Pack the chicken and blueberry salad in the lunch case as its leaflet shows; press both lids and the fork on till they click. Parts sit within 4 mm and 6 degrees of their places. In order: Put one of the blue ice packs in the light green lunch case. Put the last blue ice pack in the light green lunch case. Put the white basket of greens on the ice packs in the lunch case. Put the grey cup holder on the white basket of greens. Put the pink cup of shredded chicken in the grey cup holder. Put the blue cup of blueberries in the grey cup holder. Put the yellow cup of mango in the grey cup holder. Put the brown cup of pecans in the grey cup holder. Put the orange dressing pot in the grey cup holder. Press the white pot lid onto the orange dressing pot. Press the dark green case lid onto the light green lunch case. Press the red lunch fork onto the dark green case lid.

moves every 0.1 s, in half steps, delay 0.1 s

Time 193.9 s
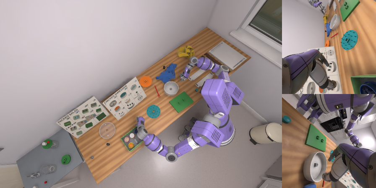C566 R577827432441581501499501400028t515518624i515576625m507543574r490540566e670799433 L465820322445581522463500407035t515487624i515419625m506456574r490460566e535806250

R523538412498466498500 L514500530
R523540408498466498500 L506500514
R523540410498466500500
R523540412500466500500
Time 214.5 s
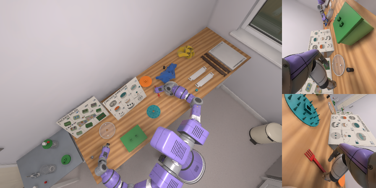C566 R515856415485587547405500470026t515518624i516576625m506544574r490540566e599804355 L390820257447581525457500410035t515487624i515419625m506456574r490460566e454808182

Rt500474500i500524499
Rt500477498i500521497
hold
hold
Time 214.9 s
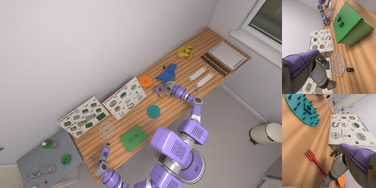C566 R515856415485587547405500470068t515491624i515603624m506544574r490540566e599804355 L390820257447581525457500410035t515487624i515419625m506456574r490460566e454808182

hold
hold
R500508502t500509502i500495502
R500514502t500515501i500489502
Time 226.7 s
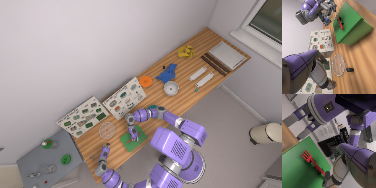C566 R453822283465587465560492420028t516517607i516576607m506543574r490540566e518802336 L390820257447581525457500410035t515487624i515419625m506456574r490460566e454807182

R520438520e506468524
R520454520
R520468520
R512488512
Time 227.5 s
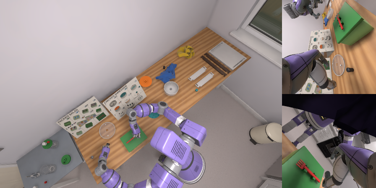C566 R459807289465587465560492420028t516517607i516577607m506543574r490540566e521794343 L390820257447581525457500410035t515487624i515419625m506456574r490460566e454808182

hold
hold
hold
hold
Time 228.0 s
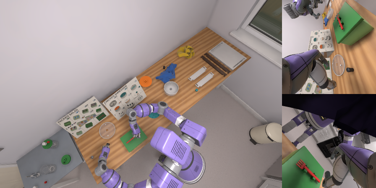C566 R459807289465587465560492420028t516517607i516577607m506543574r490540566e521794343 L390820257447581525457500410035t515487624i515419625m506456574r490460566e454807182

done
